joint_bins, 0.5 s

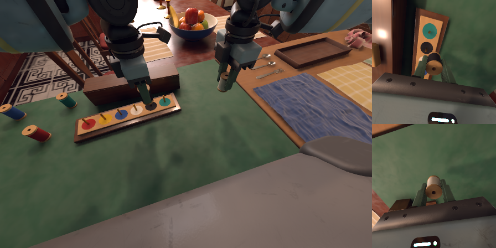R joints 147 48 -97 110 -75 93 -34, 494 -228 888, 0 0 -100, -100 -8 0, 33. L joints 148 13 -101 88 112 -85 -13, 517 13 881, -1 0 -100, -100 -8 1, 32. Torso joints 252. Base. Camera 227 -21 1138, 52 -16 -84, -30 -96 0

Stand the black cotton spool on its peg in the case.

128 128 128 128 128 128 128 53 122 124 127 111 123 127 116 0 128 128 128 128
